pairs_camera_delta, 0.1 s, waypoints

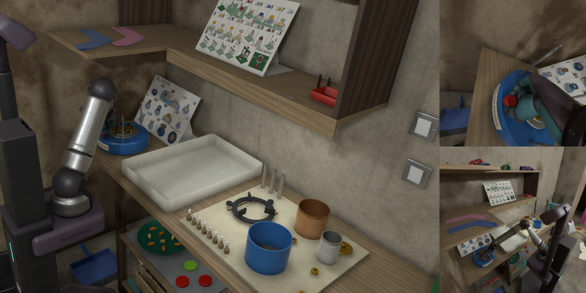R -576 -62 1989, -9 88 47, -23 -47 85, 12, tips 15 28 124, 18 66 126, 7 44 71, -10 40 63, -21 39 57. Base. Camera 1008, 9 -88 -46

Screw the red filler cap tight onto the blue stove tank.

position x=-1 y=+0 z=+0 rotation rx=-1.7 ry=+15.1 rz=+8.0 grip=-12 thumb thumb_x=+3 thumb_y=+29 thumb_z=-11 index index_x=+2 index_y=-29 index_z=-12 middle middle_x=+0 middle_y=+0 middle_z=-5 ring ring_x=+0 ring_y=+0 ring_z=-4 little little_x=+1 little_y=+1 little_z=-3 | base forward=-1 left=-1 turn_left=+0.0
